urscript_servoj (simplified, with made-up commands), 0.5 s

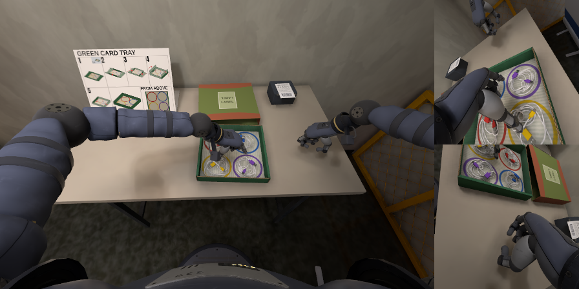R joints 79 64 -104 85 104 -48 -44, 514 -371 883, -13 -20 -97, 53 81 -24, 13, tips 17 27 107, 17 67 108, 6 44 74, -10 40 66, -22 39 60. L joints 76 21 -105 90 75 -33 0, 492 -56 875, 1 -1 -100, -28 96 -1, 72, tips 15 12 123, 15 -106 124, 6 -44 75, -10 -40 66, -21 -39 60. Torso joints 760. Base. Head 0 54. Camera 123 -1 1461, 58 0 -81, 0 -100 0
right: servoj([1.3861, 1.1204, -1.8206, 1.4918, 1.8190, -0.8351, -0.7643])
right: rq_move(220)
right: set_thumb([0.017, 0.027, 0.107])
right: set_index([0.017, 0.067, 0.108])
right: set_middle([0.006, 0.044, 0.074])
right: set_ring([-0.010, 0.040, 0.066])
right: set_little([-0.022, 0.039, 0.060])
left: servoj([1.3202, 0.3646, -1.8316, 1.5748, 1.3125, -0.5704, 0.0038])
left: rq_move(64)
left: set_thumb([0.015, 0.012, 0.123])
left: set_index([0.015, -0.106, 0.124])
left: set_middle([0.006, -0.044, 0.075])
left: set_ring([-0.010, -0.040, 0.066])
left: set_little([-0.021, -0.039, 0.060])
set_torso([0.760])
set_base([0.000, 0.000, 0.0000])
set_head([0.0001, 0.9484])

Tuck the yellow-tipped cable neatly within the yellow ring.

right: servoj([1.4091, 0.9811, -1.8480, 1.4778, 1.8396, -0.8186, -0.7809])
right: rq_move(219)
right: set_thumb([0.017, 0.026, 0.106])
right: set_little([-0.021, 0.039, 0.060])
left: servoj([1.2876, 0.5231, -1.8724, 1.7304, 1.1035, -0.5512, 0.2082])
left: rq_move(65)
left: set_middle([0.006, -0.044, 0.074])
set_torso([0.759])
set_base([0.000, 0.000, -0.0001])
